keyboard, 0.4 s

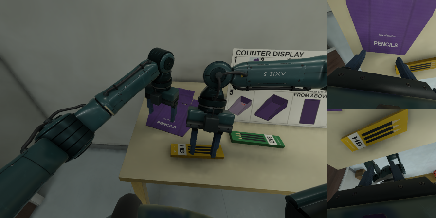R 111 336 216, -8 91 -41, 99 1 -17, 46. L -7 352 387, 0 100 -1, 87 0 -49, 86. Base. Camera 1287, 0 64 77, 100 0 0

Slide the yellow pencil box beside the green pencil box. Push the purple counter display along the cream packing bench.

B 6 -59 5.1
